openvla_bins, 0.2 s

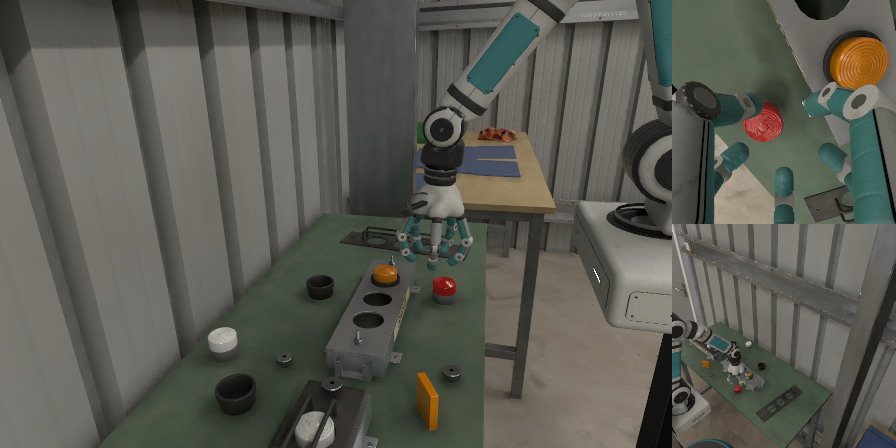R 189 60 913, -2 93 37, 17 -37 92, 65, tips 0 -40 146, 38 -12 147, 23 33 146, -24 33 146, -38 -12 147. Base. Camera 490, -4 -93 -35

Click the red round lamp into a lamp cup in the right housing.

145 130 126 129 130 130 104 128 128 128 128 128 128 128 128 128 128 128 128 128 128 128 128 128 128
